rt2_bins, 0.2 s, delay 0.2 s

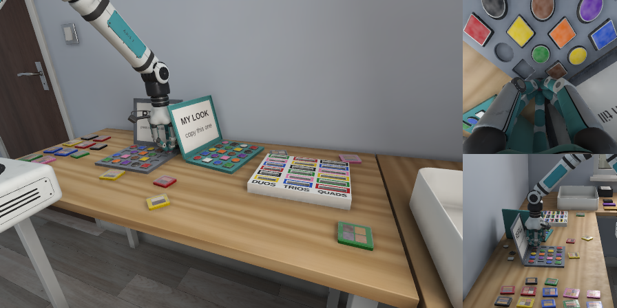R 573 -80 34, 2 -1 -100, 99 -16 2, 9, tips 0 -12 147, 12 -4 147, 8 10 147, -8 10 147, -12 -4 147. Base. Camera -115 -586 333, 86 33 -38, 34 -94 -4

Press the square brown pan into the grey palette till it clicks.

0 129 153 128 130 130 148 243 128 128 128 128 128 128 128 128 128 128 128 128 128 128 128 128 128 128
